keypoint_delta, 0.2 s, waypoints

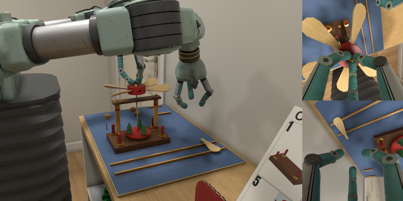R 133 268 778, 15 96 25, -86 -1 52, 43, tips 0 -29 146, 26 15 146, -25 15 146. L -49 213 828, 18 96 -23, 59 -29 -75, 8, tips 0 9 145, 12 -6 146, -12 -6 146. Base. Camera 447, 0 32 95, 100 0 0

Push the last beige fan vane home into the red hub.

R530532503481508471503506485t500500500i500500500m500499500 L500500500495502506505497494t499499499i494502497m506501497 B500500500
